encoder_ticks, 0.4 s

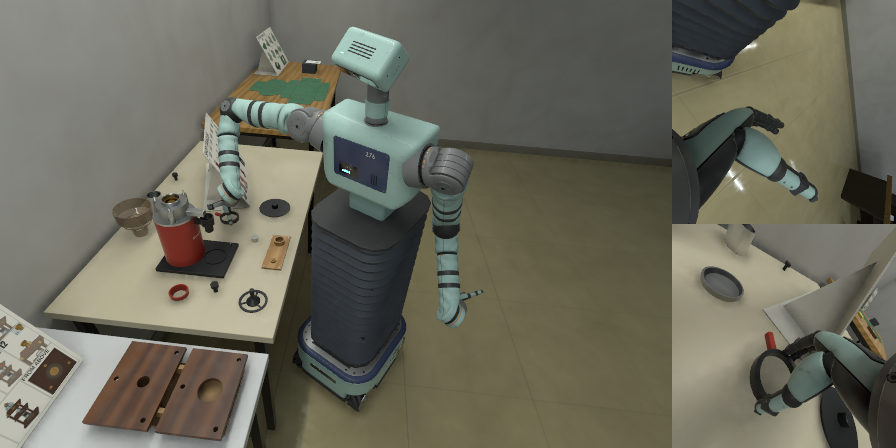R joints 19 90 -64 119 81 -98 -159, 212 -504 765, 1 0 -100, -51 -86 -1, 68, tips 13 -1 105, 18 79 106, 3 79 105. L joints -27 -1 22 82 30 -135 -22, -131 396 652, -89 45 7, 30 49 82, 81, tips 13 10 103, 18 -89 104, 3 -90 105. Torso joints 257. Base. Camera 894 466 1633, -65 -44 -62, -59 81 5
2264,3075,1324,3397,2974,927,240,68,13,-1,105,18,79,106,3,79,105,1739,2040,2297,2977,2384,509,1794,81,13,10,103,18,-89,104,3,-90,105,257,0,0,2048

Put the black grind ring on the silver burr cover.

2301,3078,1327,3409,3145,875,402,53,13,11,106,18,72,107,3,74,105,1739,2040,2297,2977,2384,509,1794,81,13,10,103,18,-89,104,3,-90,105,257,0,0,2048
